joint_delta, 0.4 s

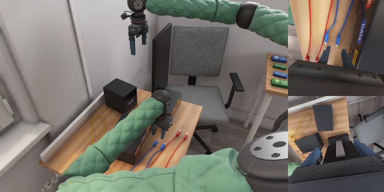R joints 84 29 -79 87 84 -98 30, 871 -73 1123, 0 0 -100, 46 -89 0, 110. L joints 51 33 -78 115 55 -94 7, 591 30 812, 0 2 -100, 94 34 1, 36. Torso joints 763. Base. Camera 89 499 1596, 62 -47 -63, -61 -79 -1

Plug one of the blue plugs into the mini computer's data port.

L492500497491492512494492 B500500500
